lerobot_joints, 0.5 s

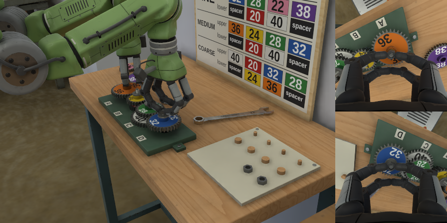R joints -3 -23 52 77 130 135 21, 433 -180 63, 0 1 -100, -37 93 1, 11, tips 19 -13 131, 18 14 131, -18 6 127, -18 -6 127. L joints -25 -7 34 82 125 141 37, 433 32 61, 0 0 -100, 39 92 1, 13, tips 18 14 131, 18 -15 131, -18 -6 127, -18 5 127. Torso joints 809. Base. Camera 92 -864 466, 39 79 -47, 88 -47 -7
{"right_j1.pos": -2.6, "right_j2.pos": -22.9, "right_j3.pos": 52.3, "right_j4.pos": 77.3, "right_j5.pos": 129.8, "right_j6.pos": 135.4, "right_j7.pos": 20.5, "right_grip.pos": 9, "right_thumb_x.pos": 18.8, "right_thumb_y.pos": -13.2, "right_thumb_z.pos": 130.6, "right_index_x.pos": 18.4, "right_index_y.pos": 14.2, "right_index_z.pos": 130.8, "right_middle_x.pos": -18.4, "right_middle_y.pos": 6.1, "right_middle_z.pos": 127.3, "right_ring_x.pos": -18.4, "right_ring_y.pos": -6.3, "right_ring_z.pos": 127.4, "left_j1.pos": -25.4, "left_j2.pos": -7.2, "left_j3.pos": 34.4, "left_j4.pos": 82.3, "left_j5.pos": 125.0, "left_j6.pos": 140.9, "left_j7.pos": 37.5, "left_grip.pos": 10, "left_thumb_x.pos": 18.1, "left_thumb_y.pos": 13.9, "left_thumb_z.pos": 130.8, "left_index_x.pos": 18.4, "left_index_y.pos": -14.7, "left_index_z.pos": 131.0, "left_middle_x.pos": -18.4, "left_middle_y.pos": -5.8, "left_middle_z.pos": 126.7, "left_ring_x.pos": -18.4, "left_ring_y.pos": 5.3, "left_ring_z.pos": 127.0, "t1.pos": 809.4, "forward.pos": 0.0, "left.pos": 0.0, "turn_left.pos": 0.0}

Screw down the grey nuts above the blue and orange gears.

{"right_j1.pos": 0.0, "right_j2.pos": -18.4, "right_j3.pos": 42.1, "right_j4.pos": 85.9, "right_j5.pos": 125.3, "right_j6.pos": 140.9, "right_j7.pos": 77.1, "right_grip.pos": 0, "right_thumb_x.pos": 18.9, "right_thumb_y.pos": -6.3, "right_thumb_z.pos": 126.7, "right_index_x.pos": 18.4, "right_index_y.pos": 1.2, "right_index_z.pos": 123.9, "right_middle_x.pos": -18.4, "right_middle_y.pos": 2.1, "right_middle_z.pos": 125.4, "right_ring_x.pos": -18.4, "right_ring_y.pos": -2.3, "right_ring_z.pos": 125.5, "left_j1.pos": -27.8, "left_j2.pos": -14.3, "left_j3.pos": 44.8, "left_j4.pos": 77.0, "left_j5.pos": 127.9, "left_j6.pos": 137.0, "left_j7.pos": -25.0, "left_grip.pos": 0, "left_thumb_x.pos": 18.9, "left_thumb_y.pos": 5.9, "left_thumb_z.pos": 125.8, "left_index_x.pos": 18.4, "left_index_y.pos": -1.5, "left_index_z.pos": 124.2, "left_middle_x.pos": -18.4, "left_middle_y.pos": -2.7, "left_middle_z.pos": 124.9, "left_ring_x.pos": -18.4, "left_ring_y.pos": 1.5, "left_ring_z.pos": 125.3, "t1.pos": 809.4, "forward.pos": 0.1, "left.pos": 0.1, "turn_left.pos": 0.0}
